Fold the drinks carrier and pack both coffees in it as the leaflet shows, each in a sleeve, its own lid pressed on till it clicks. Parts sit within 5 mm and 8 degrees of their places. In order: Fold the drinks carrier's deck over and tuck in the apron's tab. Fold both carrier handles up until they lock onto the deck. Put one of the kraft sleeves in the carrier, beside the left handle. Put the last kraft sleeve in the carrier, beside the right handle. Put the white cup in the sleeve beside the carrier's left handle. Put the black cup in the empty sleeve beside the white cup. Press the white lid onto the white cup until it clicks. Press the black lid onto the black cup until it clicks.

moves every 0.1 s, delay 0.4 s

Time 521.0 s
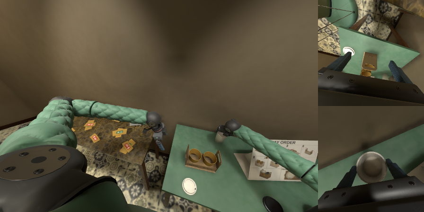C539 R642691394521589541589500454085e670612254 L513662354533594493521500598109e370590360

Re497498507
R500499499500500500504
hold
R499493498501498500500
R497484497501494500504
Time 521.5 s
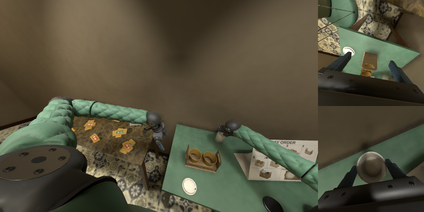C539 R642691394521589541589500454082e670612254 L513662354533594493521500598109e370590360

R493473495500490500500
R486463492500486500500
R480459487500484500500
R474459483500483500500e511481494
R469463480500482500500e510482494
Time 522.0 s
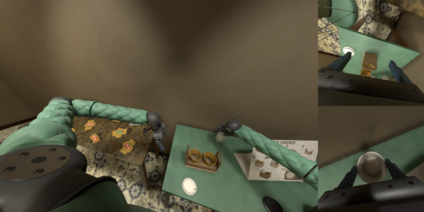C539 R642689394520588542590500457080e671611254 L513662354533594493521500598109e370590360

R466466478500481500504e509484493
R463470476500481501500e507487494
R461472475500481501500e506489495
R461477474500481500500e504491497
R458480472500481500500e503493498
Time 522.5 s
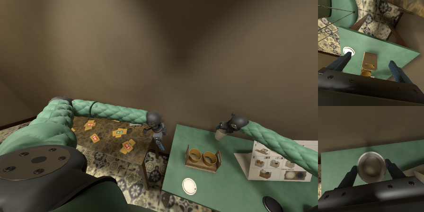C539 R630669387507588546599500485080e678600248 L513662354533594493521500598109e370590360

R457483471500481500500e502494500
R456486471500481500500e501496501
R456489471500481500500e499498504
R456494470500481501500e498500505
R456500470500481501500
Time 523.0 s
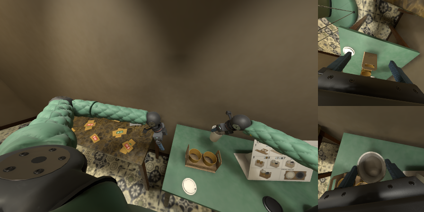C539 R609656375491588546598500520080e682594243 L513662354533594493521500598109e370590360

R457504470500481500500
R461510473500482500500
R468516477500484500500
R477517483500488500500
R486513488500492501500e496505506
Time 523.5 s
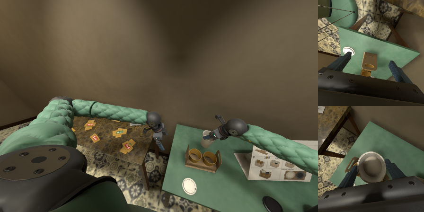C539 R586653359476588540585500552079e683593243 L513662354533594493521500598109e371590360

R493508493500495501500
R498503496
R499501497500499500500
hold
hold
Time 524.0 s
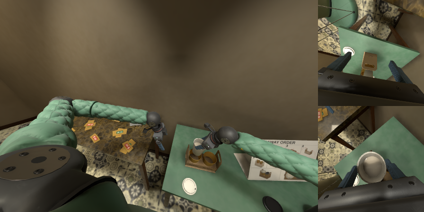C539 R571660349466588532569500572079e681597246 L513662354533594493521500598109e371590360

hold
R501507498
R501517498
R500527498
R500532499
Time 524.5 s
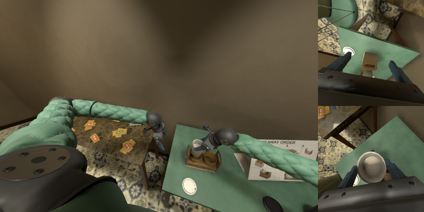C539 R570662349465588531567500574079e681597246 L513662354533594493521500598109e371590360

R500534498e492515503
R500531499e493512504
R500525498
R500518498
R501512498
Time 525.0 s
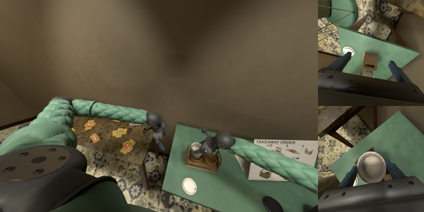C539 R570673348465588531567500574079e679603245 L513662354533594493521500598109e371590360

R501511498
R501509498
R500508499500500500516
R500504499
hold
